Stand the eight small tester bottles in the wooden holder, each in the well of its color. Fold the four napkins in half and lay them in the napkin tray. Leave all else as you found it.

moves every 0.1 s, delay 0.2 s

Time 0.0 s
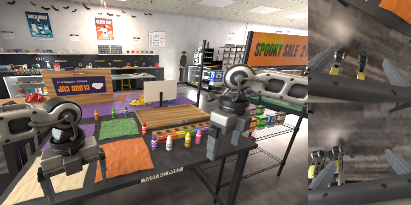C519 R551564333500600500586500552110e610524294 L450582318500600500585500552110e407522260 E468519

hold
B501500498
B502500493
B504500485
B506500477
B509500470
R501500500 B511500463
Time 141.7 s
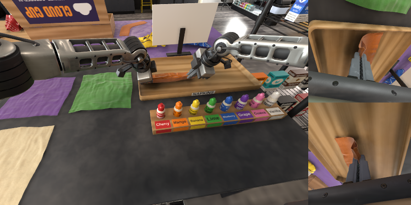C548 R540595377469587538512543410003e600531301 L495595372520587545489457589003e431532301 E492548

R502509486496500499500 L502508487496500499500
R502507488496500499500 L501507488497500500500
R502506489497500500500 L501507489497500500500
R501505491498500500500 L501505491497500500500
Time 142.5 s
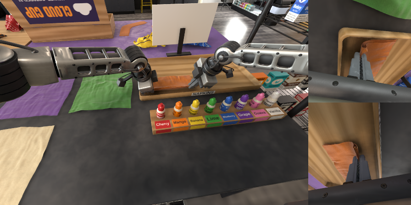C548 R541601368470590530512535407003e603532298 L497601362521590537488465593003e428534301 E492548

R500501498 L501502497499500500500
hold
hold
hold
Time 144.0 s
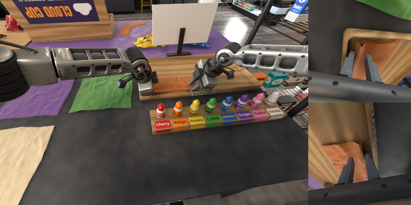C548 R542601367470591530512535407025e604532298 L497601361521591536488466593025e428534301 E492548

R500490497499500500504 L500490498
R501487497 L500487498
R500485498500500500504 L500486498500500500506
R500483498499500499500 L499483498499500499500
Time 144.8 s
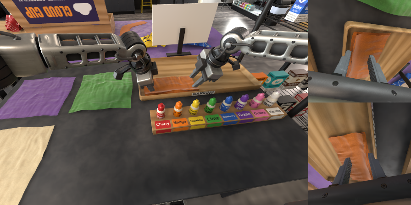C548 R541589365471592527512532406039e605528297 L497589359522592534488468594039e426527300 E492548

R497473500496500499505 L497474500495500499505
R497473500496500500500e494485504 L497473500495500500500
R498475500495500500504e494485503 L498474499496500500504
R498478500496500499500e494491504 L498478500497500500500
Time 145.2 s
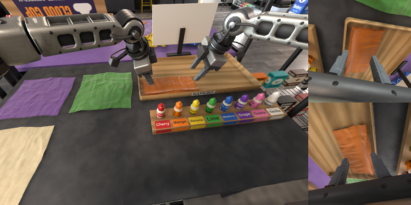C548 R540578365471593522512526404050e603523298 L496578359522593528488475596050e426523300 E492548

R497482500497500499500e495494503 L498483500497500499500
R499488500 L499488500
R500493500499500500500 L499493500499500500500
R499496500
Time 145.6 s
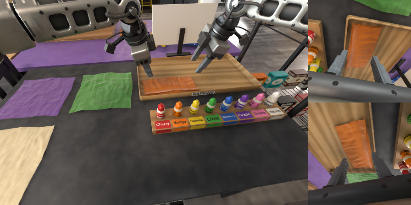C548 R539570365472594517512521403054e601519300 L495570359523594524487478597054e426519300 E492548

R499499500 L500499500
L500500500
hold
hold
R500505500e500505500 L500505500e500505500
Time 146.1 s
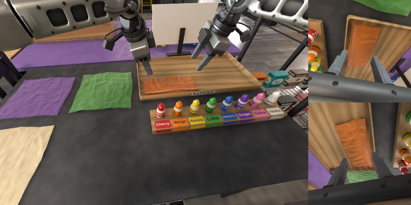C548 R539569365472594517512521403054e600519300 L495569359523594524487479597054e427519300 E492548

R500513500e500513500 L500513500e500513500
R500522500e500521500 L500522500e500521500
R500525500e500524500 L500526500e500524500
R500526500e500524500 L500526500e500525500
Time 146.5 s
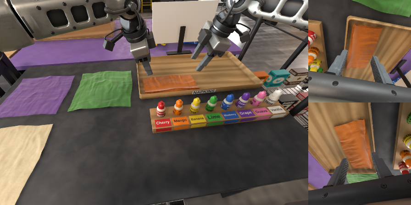C548 R539569365472594517512521403054e601519300 L495569359523594524487479597054e427519300 E492548

R500522500e500523500 L500522500e500523500
R500515500e500519500 L500515500e501518500
R500507500 L500507500
R500501500 L500501500
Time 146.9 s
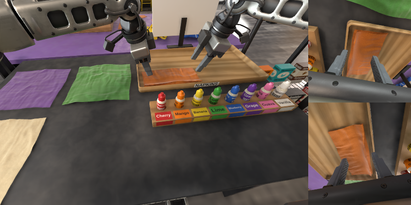C548 R539569365472594517512521403054e601519300 L495569359523594524487479597054e427519300 E492548

hold
hold
hold
hold
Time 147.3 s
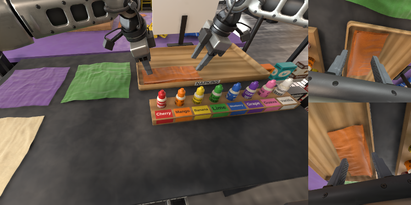C548 R539569365472594517512521403054e601519300 L495568359523594524487479597054e427519300 E492548

B501500500
B503500500
B504500500
B506500500
B508500500
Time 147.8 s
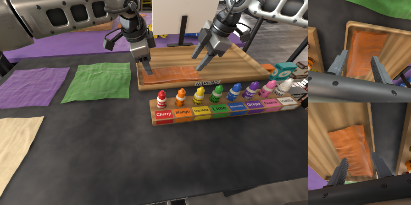C548 R539569365472594517512521403054e601519300 L495569359523594524487479597054e427519300 E492548

B509500500
B510500500
B510500500
B510500500
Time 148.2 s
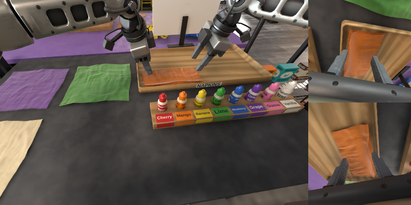C548 R539569365472594517512521403054e601519300 L495569359523594524487479597054e427519300 E492548

B510500500
B509500500
B508500500
B507500500
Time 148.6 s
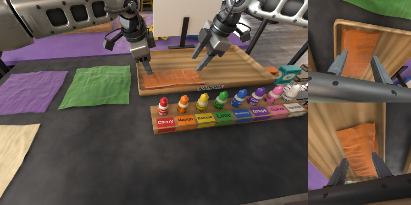C548 R539569365472594517512521403054e601519300 L495569359523594524487479597054e427519300 E492548

B506500500
B504500500
hold
hold
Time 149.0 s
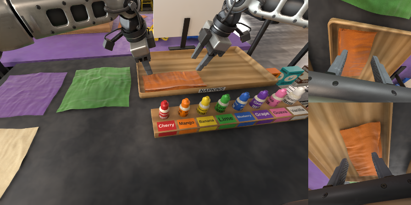C548 R539569365472594517512521403054e601519300 L495569359523594524487479597054e427519300 E492548

hold
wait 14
R499500500
R496500500 L496500500
R492501499499500500500 L491501500499500500500
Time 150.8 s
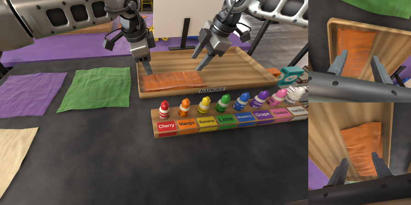C548 R539569365472594517512521403054e601519300 L495569359523594524487479597054e427519300 E492548

R485501499 L484501499
R478501499498500500497 L478502498498500500497
R470502498498500500500 L471502498497500499500
R465503497497500499500 L465503498497500499500
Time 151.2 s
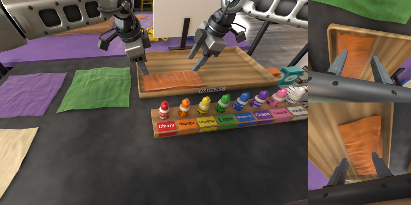C548 R533569364472595515512519403051e597519302 L488569358523595522487480597051e422519299 E492548

R462503497497500499500 L461503498497500500500
R460502497497500500496 L460503498497500500496
R461503498497500500500 L461502498496500500500
R461503498497500500500 L461503497496500500500
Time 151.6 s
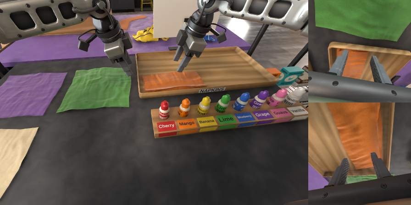C548 R517570363472595511512515402047e586518309 L473570358524595518487485598047e411521295 E492548

R461503497497500500500 L461503498497500500500
R460502497497500499496e465498510 L461503498497500499496
R460502497497500499500e462497509 L460502498497500499500
R460502497497500500500 L460502498496500500500
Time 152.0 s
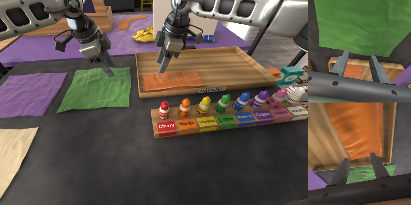C548 R501571362473596506513510401043e572518314 L456571357524596513487490599043e402523290 E492548

R461503497497500500500 L461503498496500500500
R461503498497500500495 L461503498497500500495
R461503497497500500500 L460503498497500500500
R461503497497500500500 L461503498497500500500
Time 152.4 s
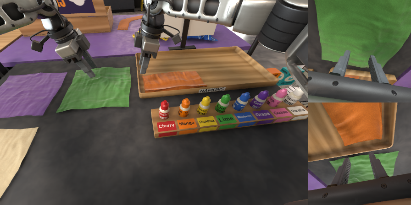C548 R484572361474597502513505401038e555519316 L439572356525596509487495599038e396524286 E492548

R465505498497500500500 L465505498497500500500
R470509498497500500500 L469509498497500500500
R478514499 L479514499
R487518499 L487519499499500500500
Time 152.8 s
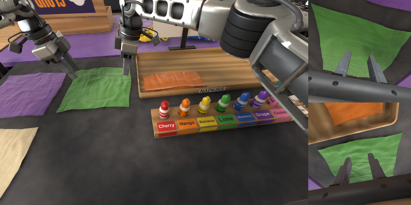C548 R469575360474597497513500401038e538522315 L424575355525597504487499599038e393526283 E492548

R495521500 L494521500
R498521501500500500500 L498521500
R500519500 L500518500
R500514500 L500515500
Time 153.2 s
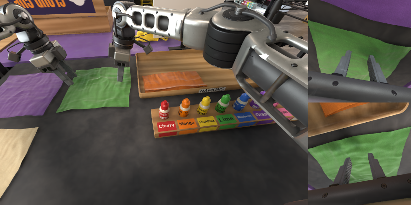C548 R465583360474597496513500401038e534527314 L421583355526597503487500599038e392529282 E492548

R501510500 L500510501
R500506500 L501507500
R500503500
hold
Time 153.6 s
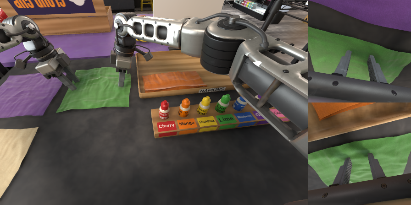C548 R465588360474597496513500401038e534529315 L421588355525597503487500599038e393532283 E492548

hold
R500501500 L500500500
R500502500 L500502500
R500503500 L500503500
R500504500 L500504500e500498500
